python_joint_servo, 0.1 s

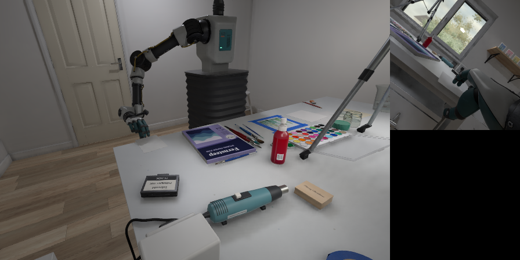R joints -53 52 74 34 58 16, 186 -554 740, 66 6 -75, 74 12 66, 67, tips 16 5 125, 24 87 126, 6 88 126, -10 41 64, -21 39 57. Torso joints 323. Camera 1019 -703 1108, -82 42 -39, 47 88 -4
arm.servo_j([-0.928, 0.912, 1.290, 0.599, 1.004, 0.287])
arm.gripper.move(0.067)
arm.move_thumb(0.016, 0.005, 0.125)
arm.move_index(0.024, 0.087, 0.126)
arm.move_middle(0.006, 0.088, 0.126)
arm.move_ring(-0.010, 0.041, 0.064)
arm.move_little(-0.021, 0.039, 0.057)
torso.move(0.323)

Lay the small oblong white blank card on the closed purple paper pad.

arm.servo_j([-0.885, 0.860, 1.273, 0.607, 1.037, 0.265])
arm.gripper.move(0.057)
arm.move_thumb(0.015, 0.012, 0.125)
arm.move_index(0.024, 0.082, 0.125)
arm.move_middle(0.006, 0.083, 0.126)
arm.move_ring(-0.010, 0.041, 0.066)
arm.move_little(-0.021, 0.039, 0.059)
